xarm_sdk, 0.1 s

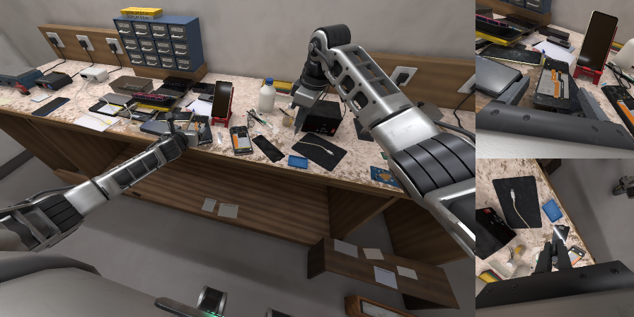R 587 -41 183, 10 2 -99, -93 34 -9, 12. L 613 353 43, 91 14 -38, 15 -99 0, 94. Camera 116 21 508, 64 18 -75, 27 -96 0
right.set_servo_cartesian([587.1, -41.0, 182.9, -175.0, 3.3, -109.9])
right.set_gripper_position(89)
left.set_servo_cartesian([613.1, 352.6, 43.3, 179.6, -67.8, 9.2])
left.set_gripper_position(726)

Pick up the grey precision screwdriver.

right.set_servo_cartesian([587.1, -40.9, 182.9, -175.0, 3.3, -109.9])
right.set_gripper_position(0)
left.set_servo_cartesian([616.2, 352.4, 31.2, 179.6, -68.3, 9.4])
